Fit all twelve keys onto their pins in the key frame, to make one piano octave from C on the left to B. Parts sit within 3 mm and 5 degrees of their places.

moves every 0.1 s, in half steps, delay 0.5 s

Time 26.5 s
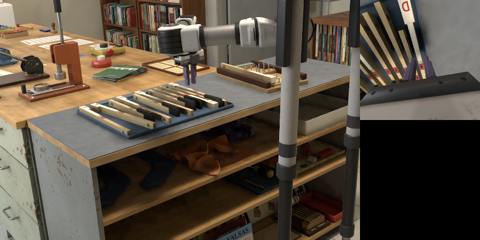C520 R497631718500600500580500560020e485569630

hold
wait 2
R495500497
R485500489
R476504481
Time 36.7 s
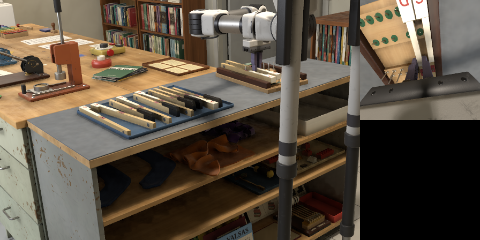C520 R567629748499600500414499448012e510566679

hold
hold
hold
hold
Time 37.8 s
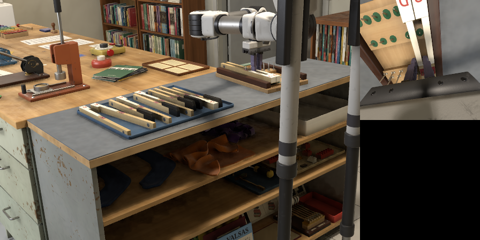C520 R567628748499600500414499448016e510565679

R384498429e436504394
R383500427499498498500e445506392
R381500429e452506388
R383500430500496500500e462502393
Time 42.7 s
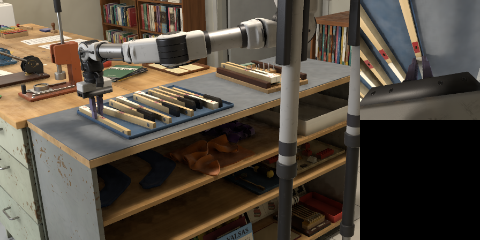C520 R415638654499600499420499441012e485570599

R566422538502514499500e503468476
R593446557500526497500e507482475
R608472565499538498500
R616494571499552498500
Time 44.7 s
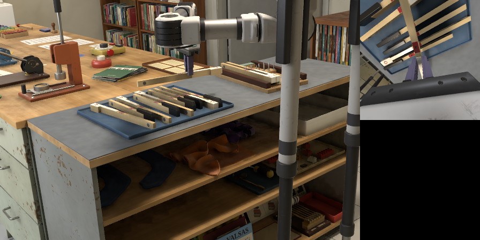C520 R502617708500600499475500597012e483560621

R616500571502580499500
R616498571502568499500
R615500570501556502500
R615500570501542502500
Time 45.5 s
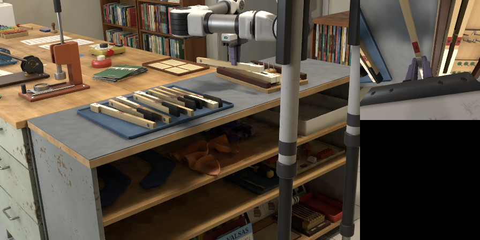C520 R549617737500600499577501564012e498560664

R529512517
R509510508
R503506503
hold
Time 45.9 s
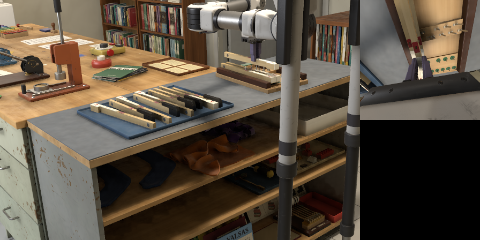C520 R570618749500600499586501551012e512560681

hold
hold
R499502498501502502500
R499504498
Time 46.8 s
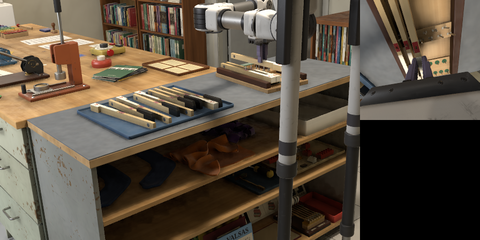C520 R573621751500600500586500551012e515561683

hold
hold
hold
R500500500
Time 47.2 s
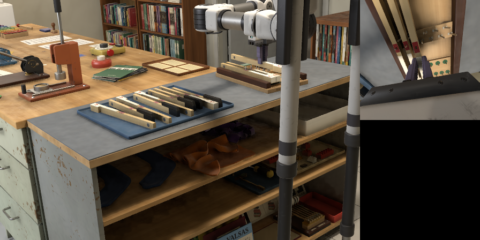C520 R573622751500600500586500551012e515562683

R500502500500498500500
R500508500
R500512500
R500518500
R500522500
R500522500
R500520500
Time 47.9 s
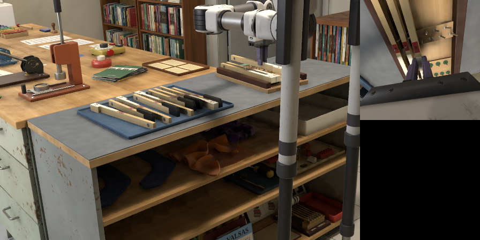C520 R573623751500600500586500551012e515563683

R500514500
R500510500500500500510
R500504500500500500504
hold
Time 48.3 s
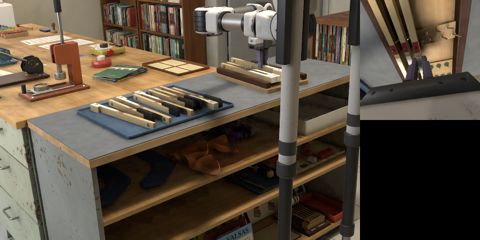C520 R573627751500600500586500551012e515565683

hold
hold
hold
hold
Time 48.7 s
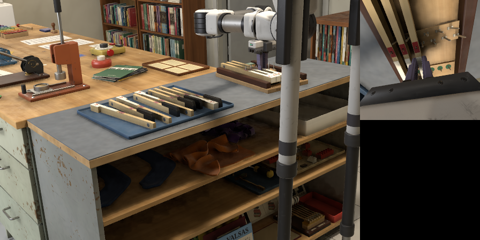C520 R573630751500600500586500551012e515566683

hold
R500488500
R496474498500500500508
R479456489500498500500e481484485
R456450475500496500500e464482465
R423460455500484500500e440484441
R399476440500472500500e426488419
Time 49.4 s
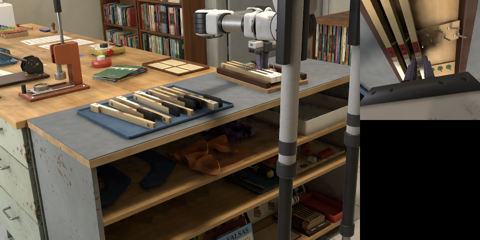C520 R573630751500600500586500551016e515565683

R384496429500454500500
R380498427500438500500
R378500428497420500500
R380500427497406500500
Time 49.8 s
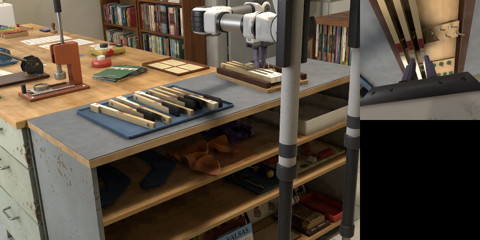C520 R568621748500600500585500553024e508562677

R381500429499398498500e455502391
R380500430500394500500e462504390
R380500430500392500500e471504392
R380502427498392501500e478500394
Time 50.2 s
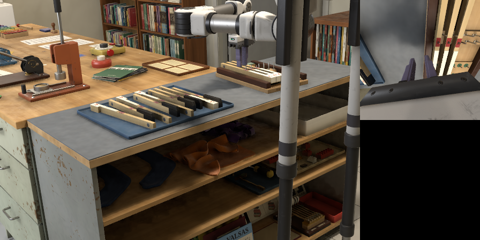C520 R544620734500600501561499579024e493561656

R380500427498392501500e485500398
R378500428500392500500
R380500430500392500500
R380500430500392500500
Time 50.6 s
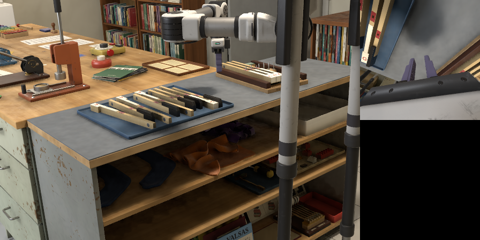C520 R520620720500600501494499600024e485562634

R380500430498392501500
R380500427498394501500
R380500427498396501500
R380500427500398500500e507504454
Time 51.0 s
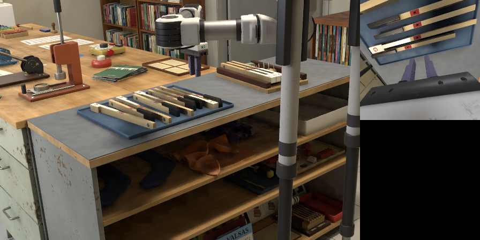C520 R496620705500600501427499568024e483562613

R380500430500408500500e506506465
R380502430500422500500e506506473
R381510431498442501500
R387520432498458501500
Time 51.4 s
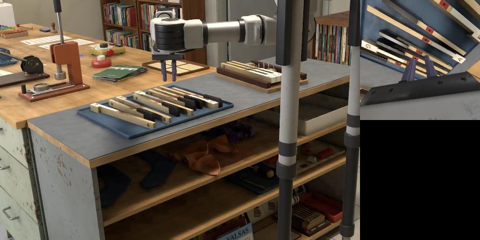C520 R472620690500600500400500500024e484561600

R407536443500476503500
R432546459500488503500
R462544478
R483530493
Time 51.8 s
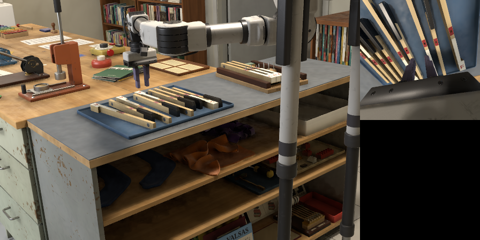C520 R448620676500600500418500442024e486562594

R496518498
R500510500
hold
hold
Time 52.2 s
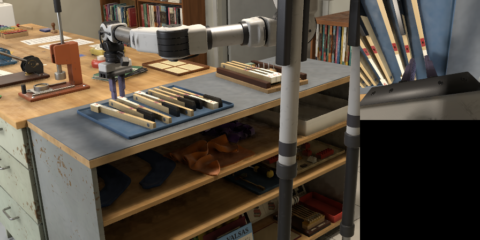C520 R431627665500600499429499430024e486566595

hold
R498504501
R498512501
R500522500
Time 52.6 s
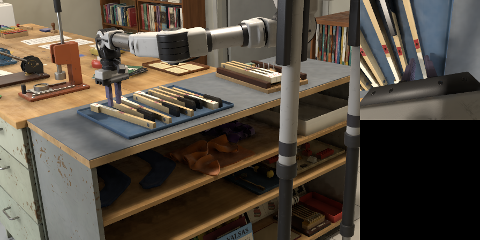C520 R429631665499600499429499430024e486567595

R499528498
R499524498
R500516500
R500508500
R500504500500502500476
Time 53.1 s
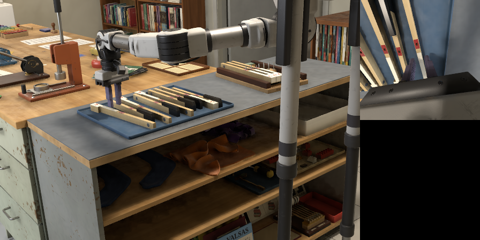C520 R429632665499600499428499430024e486568595

R499502498
R500502500
hold
hold
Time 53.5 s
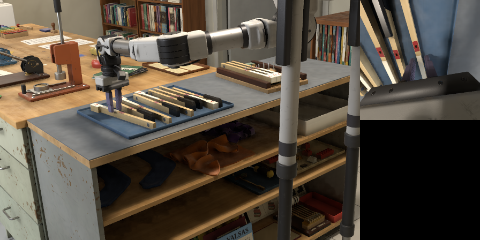C520 R429636665499600499428499430024e486570595

hold
R500498500
R500490500
R500474500
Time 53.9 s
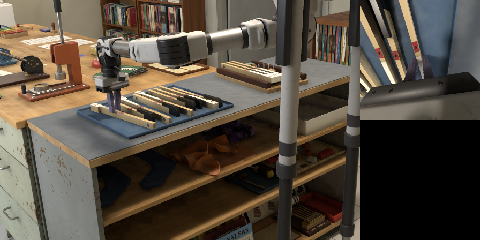C520 R429637665499600499428499431012e486570595

R500448500
R505424503
R534416521500506500500
R567422540500516500500
R596448557499532498500
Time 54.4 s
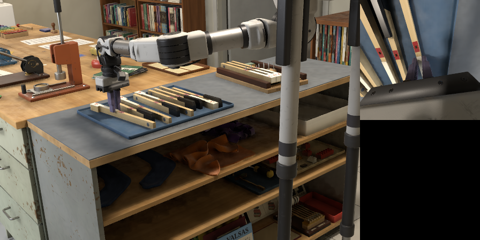C520 R429635665499600499428499431012e486569595

R609474564500548497500e498496507
R617492570500564497500
R619498571502578499500
R619500571500590500500
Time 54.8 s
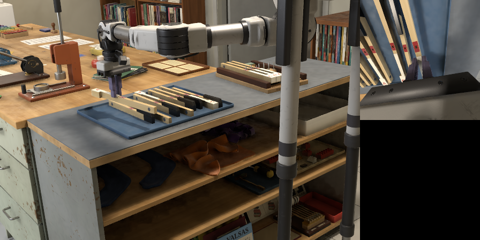C520 R435620668499600499425499434012e486561594

R619500571499598498500
R617500570499600498500
R617500570500602497500
R617500570502602499500
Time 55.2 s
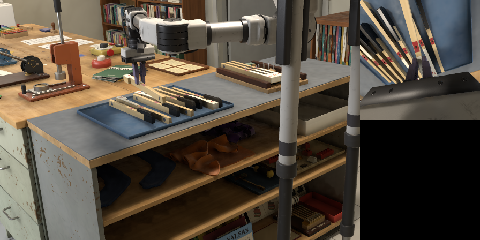C520 R458616682499600500404499470012e485560596

R619500571502602499500
R617500570500600500500e500506588
R617500570500600500500e504510592
R617500570500600500500
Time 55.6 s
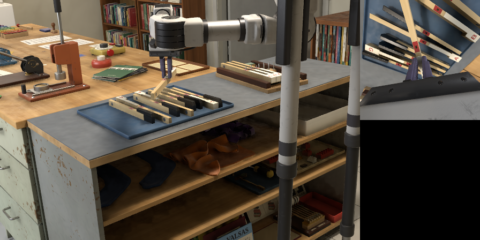C520 R485616698499600500412500547012e484560606

R617500570500602500500
R617500570500602500500
R616500568500600500500
R616500568500598500500
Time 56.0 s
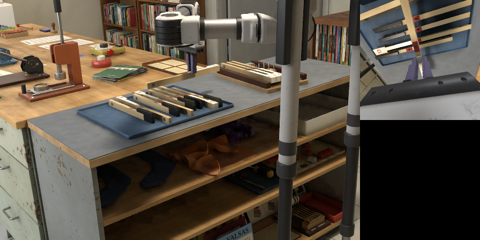C520 R505616711500600500456499590012e484560623

R616498568500594500500
R617498570500582500500
R616498571502568499500
R615500570502552499500e570508601
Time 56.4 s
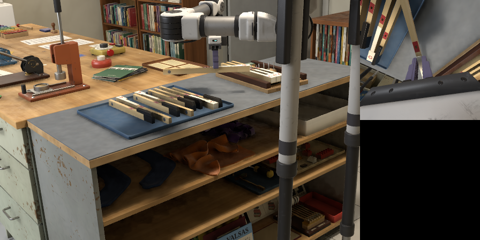C520 R529616725500600500525500597012e488560645

R612502567503538500500
R600506559501522502500
R579508548
R551510530
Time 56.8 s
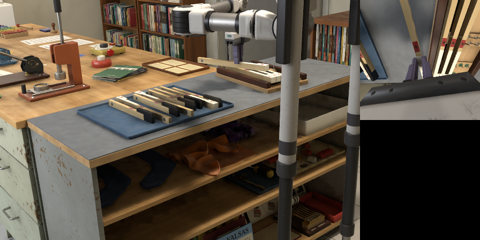C520 R553616739500600499575500566012e500559667

R526512517502500499500
R509510508
R503508503
hold
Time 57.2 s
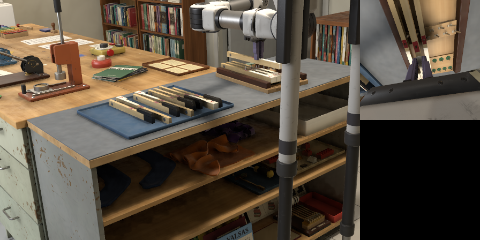C520 R573617751500600499586501551012e514560683

R500500500
hold
hold
hold
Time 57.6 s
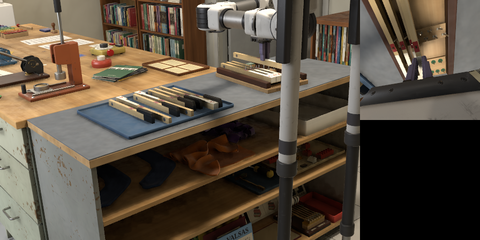C520 R576619753500600499586500551012e517561685

R500502500501500502500
hold
R501504502
R500504503
R500510500
R500510500
R500508500
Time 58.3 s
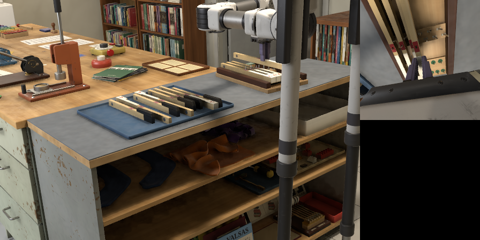C520 R576620753500600500586500551012e517561685

hold
hold
hold
R500506500504500502500e495510497
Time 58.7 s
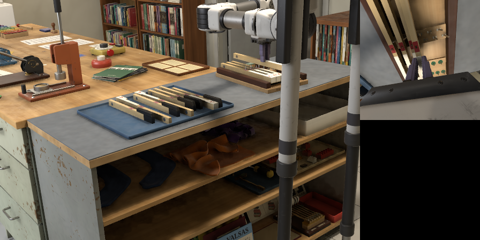C520 R576621753500600500586500551012e517562686

R502512499507500502500
R500518497505500503500
R500516500
R500520500499500498500
R500516500
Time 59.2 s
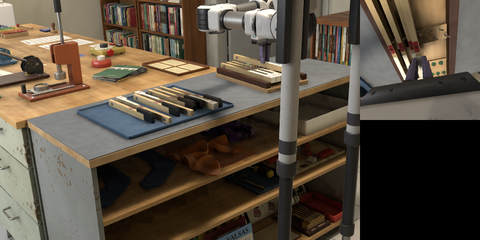C520 R576622753500600500586500551012e517563685

R498512501499500498500
R500508500498500501510
R500504500498500501504
R502502499500500500500
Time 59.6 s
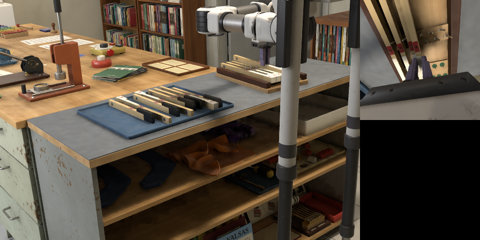C520 R576625753498600503586500551012e517565685

R500500500
hold
hold
hold
